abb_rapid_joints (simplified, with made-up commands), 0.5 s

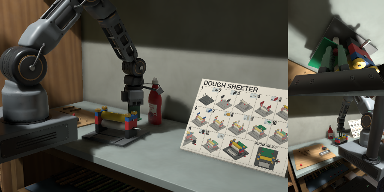R joints 10 38 110 0 32 -155, 484 -72 80, 0 0 -100, -58 -82 0, 12. Torso joints 450. Base. Camera -605 -1067 483, 74 64 -22, 66 -75 0
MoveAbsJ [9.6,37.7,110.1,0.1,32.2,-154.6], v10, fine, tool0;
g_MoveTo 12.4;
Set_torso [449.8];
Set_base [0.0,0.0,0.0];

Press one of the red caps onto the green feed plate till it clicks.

MoveAbsJ [9.6,39.0,109.7,0.1,31.2,-154.6], v20, fine, tool0;
g_MoveTo 0.0;
Set_base [-0.1,0.0,0.0];
